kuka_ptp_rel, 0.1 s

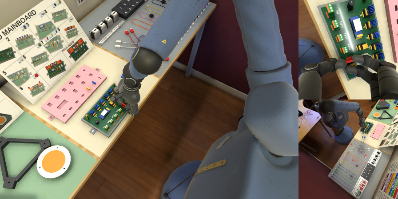R joints 142 18 -123 131 -50 18 -141, 573 -6 765, 19 3 -98, 92 -35 17, 5, tips 0 -15 157, 15 19 162, -15 5 158. Torso joints 320. Base. Camera 233 352 1618, 27 -44 -85, -83 -56 3

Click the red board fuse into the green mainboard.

GRIP(7.1)
SET_thumb({thumb_x 0.0, thumb_y -1.6, thumb_z 0.1})
SET_index({index_x 0.0, index_y 2.3, index_z 0.2})
SET_middle({middle_x 0.0, middle_y 2.2, middle_z 0.2})
